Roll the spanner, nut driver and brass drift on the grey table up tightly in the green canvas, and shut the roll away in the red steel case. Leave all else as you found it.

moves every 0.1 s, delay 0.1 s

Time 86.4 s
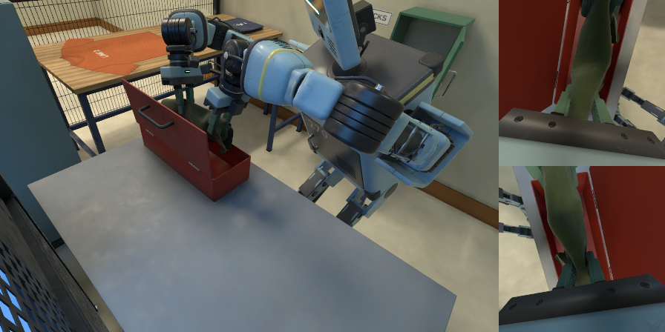C541 R459613432508593465431480431021e474581522 L483613411470595503569519570032e550560348

R494505502499498502500 L491505499498498503500
R498503500 L495503497
R500501501500499500500
R501500501 L498499498
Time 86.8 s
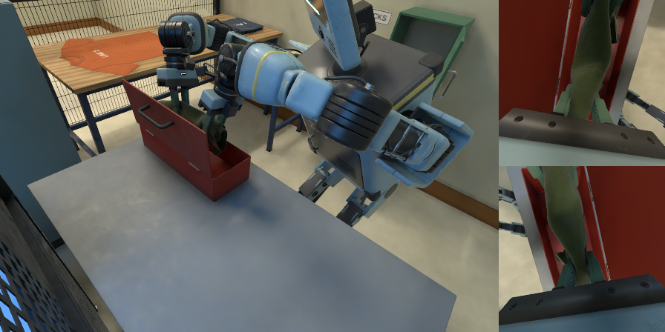C541 R456615433505593464432477431021e474583524 L480615412468595501569522569032e548561352

hold
hold
hold
hold
R499504499499498501500 L496505496499499503500
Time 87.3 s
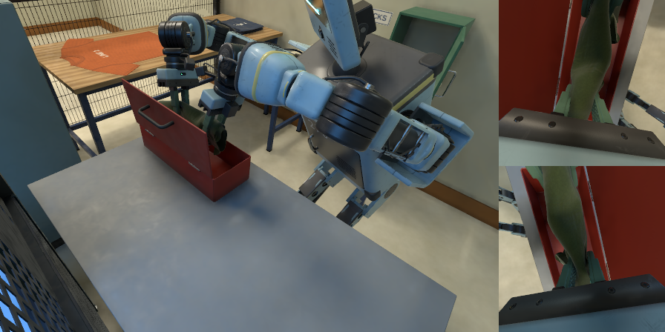C541 R456615433505593464432477431021e474583524 L480615412468595501569522569032e548561352

R496511496498498503500 L493511493497499504500
R493521493496499504500 L490520490496498505500
R491528491494499505500 L488528489495498507500
R494533493496499504500 L490533490495498506500e496507500
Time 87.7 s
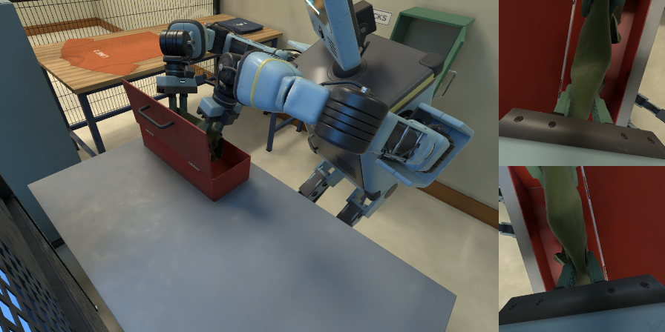C541 R453621430501591459433470432021e474586525 L477622409464593497567529568032e547563351

R498534497 L494533494e495509501
R503533503502498498500 L500531500502499499500e494516497
R508531507506498494500 L505530505507499495500e494519495
R511527511510499491500 L508526508510498492500
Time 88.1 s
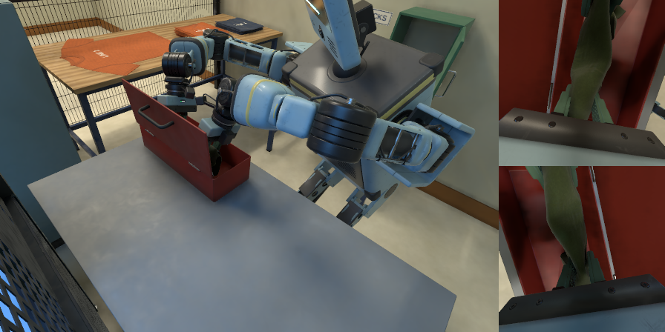C541 R453636430501591459433470432021e474592526 L476636409464593496568529568032e544568351

R513525512512499488500 L510524509511498490500
R513523512512498487500 L510521510512499489500
R512520511512498488500e495500487 L508518509512499489500
R511517510512499488500 L507516508512499489500
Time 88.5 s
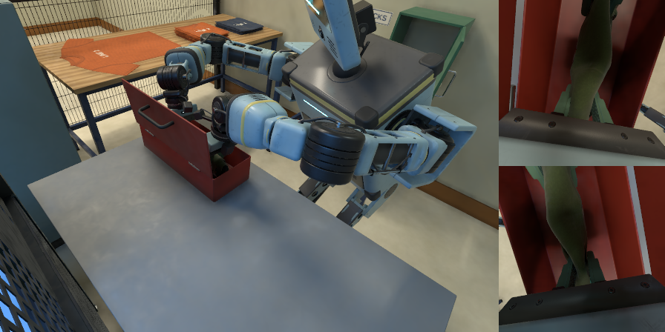C541 R457646435516595474430493429021e472594523 L481647413479597512570506571032e542578348

R509515508511499489500 L505514506510499491500
R508515506508498492500 L503511504508499493500
R506513504505498495500 L500505502505499496500
R505511503503499497500 L499502501502499498500
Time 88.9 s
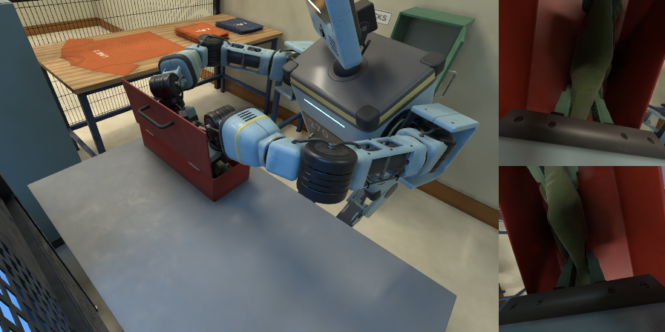C541 R460650437528595487430511429021e470594517 L484652416491596526570487571032e541587346

hold
hold
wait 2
R503508502
R503508502500499499522 L497502499500498500522
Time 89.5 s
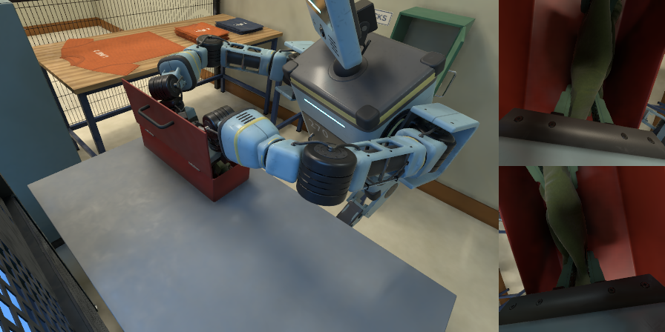C541 R460650437529595489430513429021e470595516 L484652416493596527570486570032e541588345

hold
hold
hold
L499499500
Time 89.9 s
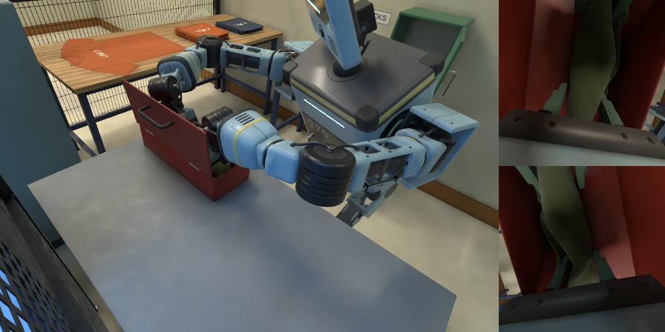C541 R460651437530595488431513429041e470595516 L484653416493596527569485571055e541588345

R503500503 L499495500499499501500
R503494503500499500500 L498489499
R502483502499499502500 L498478498498500502500
R499471500498500503500 L498468498497500503500e503477503
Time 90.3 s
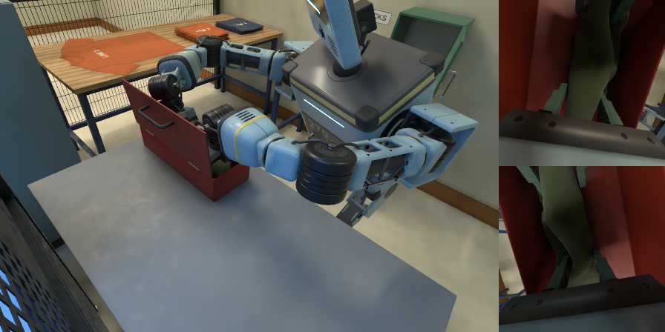C541 R460650437530595488431513429043e470594516 L483650416492596526569487571054e541587346

R498461497496500503500 L498460498496500504500e505471504
R497456497496500504500 L499455497495500505500e507471503
R497452495496500504500e503479499 L505456493495500503500e509472500
R497450492497500503500e502477495 L512462489494500501494e511474498
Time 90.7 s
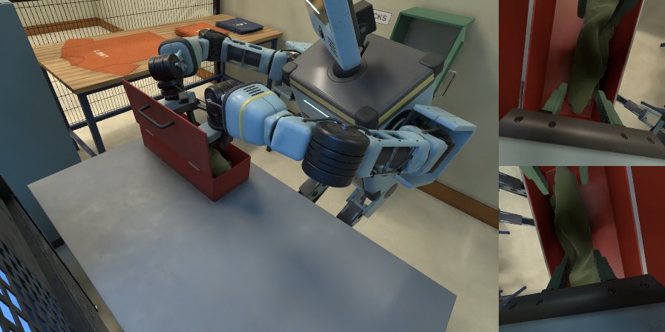C541 R459634437525596484431505428043e471589518 L482633415486597520569495572054e544576347

R496451488498500502500 L524472483493500498500e515477491
R496452484499500501500 L537482477493500494495e518481485
R496452481 L544487474493500493500e521483481
R496452480 L548490472492500492497e522486480
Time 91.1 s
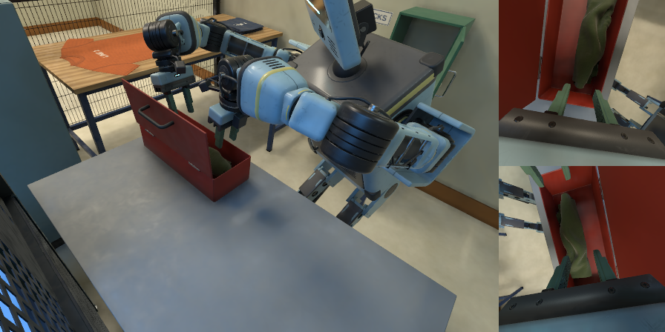C541 R458612432521596480431500428043e471579513 L493620408489599511569500572043e550565343

R495454480500500501500 L549493474493501493500e524489478
R494458479501500502494 L549497476495501494500e526491477
R489468475504500504500 L550501478497500496500
R483480470507500507492 L551503480
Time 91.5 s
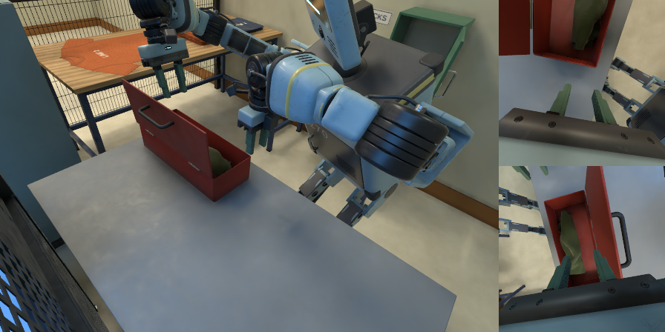C541 R456591423520596480431500428037e473568498 L514616397498600501570500572040e562560333

R478495467510500510500 L548504482
R474505466512500512497 L545505484
R479507474510500511500 L534504488
R486506483506500508500 L523503492e511511488
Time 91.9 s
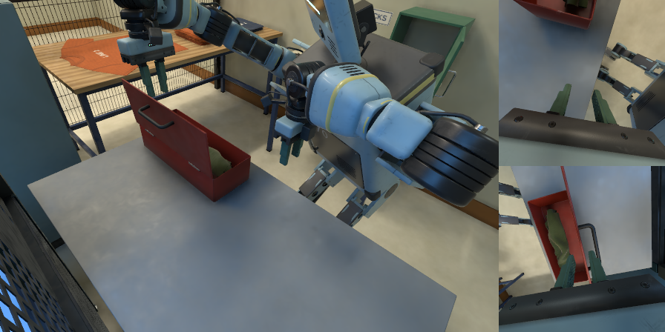C541 R447587409507600494431501428026e478562474 L535618389499600500569500572040e576560322

R491504493503500504500 L511501497499500499500e502510493
R496502498
hold
hold
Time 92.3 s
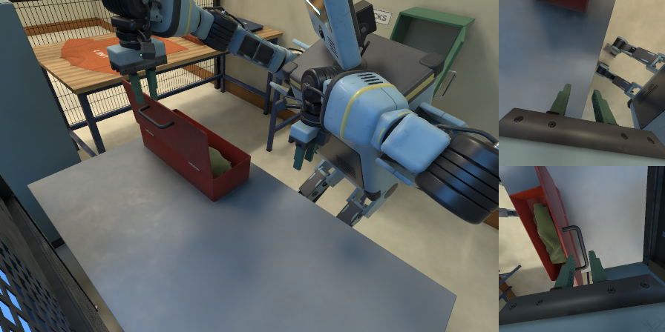C541 R443588404500600500431500428026e481562464 L541618387500600500570500572040e579563319

R500506500 L501501500
R500513500
R499522500
R499527500
